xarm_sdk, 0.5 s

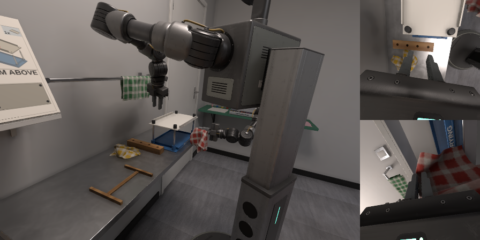R 417 -116 113, 85 53 -1, -10 14 -99, 8. L 459 190 284, 28 -17 -95, -92 -34 -21, 31. Base. Camera -382 667 487, 76 -58 -28, -59 -81 7
right.set_servo_cartesian([417.2, -115.5, 113.0, -90.3, 9.9, -58.0])
right.set_gripper_position(65)
left.set_servo_cartesian([459.2, 190.4, 283.6, -167.4, -14.5, -73.0])
left.set_gripper_position(236)
base.move(0.0, 0.0, 0.0)

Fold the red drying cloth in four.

right.set_servo_cartesian([416.9, -118.0, 127.3, -91.8, 8.2, -57.2])
right.set_gripper_position(22)
left.set_servo_cartesian([459.2, 190.5, 283.6, -167.4, -14.5, -73.0])
